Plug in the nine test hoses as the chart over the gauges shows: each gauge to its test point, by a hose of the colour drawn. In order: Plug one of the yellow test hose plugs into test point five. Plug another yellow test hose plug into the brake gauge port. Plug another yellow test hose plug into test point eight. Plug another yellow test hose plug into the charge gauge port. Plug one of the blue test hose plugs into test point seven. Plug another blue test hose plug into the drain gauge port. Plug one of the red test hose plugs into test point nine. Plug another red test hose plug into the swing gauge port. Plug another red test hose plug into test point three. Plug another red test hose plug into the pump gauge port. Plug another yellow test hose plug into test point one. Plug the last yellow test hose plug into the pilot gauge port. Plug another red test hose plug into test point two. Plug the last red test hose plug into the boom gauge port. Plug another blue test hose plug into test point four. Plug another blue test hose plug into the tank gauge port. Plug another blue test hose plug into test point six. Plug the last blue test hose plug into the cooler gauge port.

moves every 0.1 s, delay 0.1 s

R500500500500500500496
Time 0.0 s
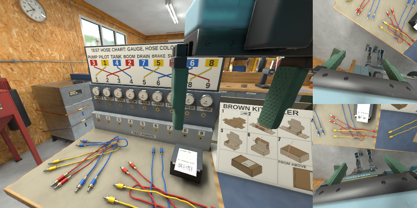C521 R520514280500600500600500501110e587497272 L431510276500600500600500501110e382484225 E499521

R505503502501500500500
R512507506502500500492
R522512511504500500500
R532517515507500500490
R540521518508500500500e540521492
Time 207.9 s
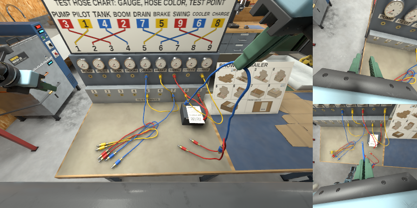C547 R540522303490593536596500528004e616499269 L388569343501582557600500499026e353535244 E500547

hold
hold
hold
hold
hold
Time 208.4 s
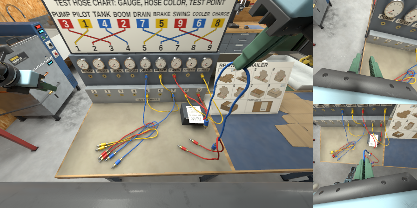C547 R540522303490593535596500528004e616498269 L388569343500582557600500499026e353535244 E500547

hold
hold
hold
hold
hold
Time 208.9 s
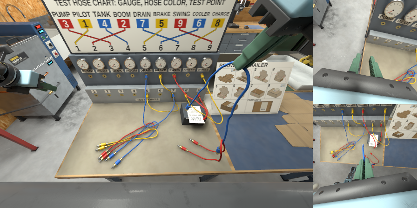C547 R540522303490593535596500528004e616498269 L388569343500582557600500499026e353535244 E500547

hold
hold
hold
hold
hold
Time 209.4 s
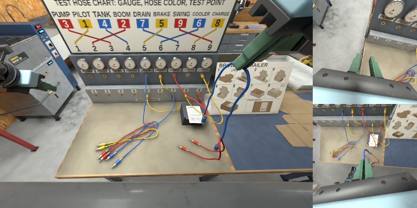C547 R540522303490593535596500528004e616498269 L388569343500582557600500499026e353535244 E500547

hold
hold
hold
hold
hold
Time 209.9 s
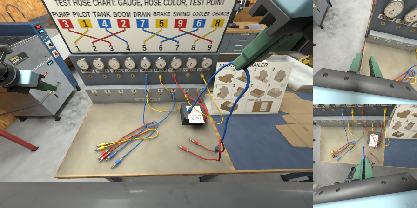C547 R540522303490593536596500528004e616498269 L388569343500582557600500499026e353535244 E500547

hold
hold
hold
hold
hold
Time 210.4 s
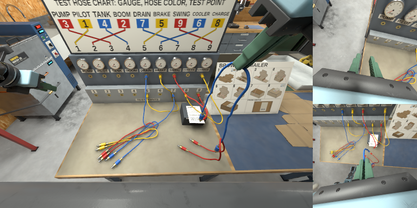C547 R540522303490593536596500528004e616498269 L388569343500582557600500499026e353535244 E500547

hold
hold
hold
hold
hold
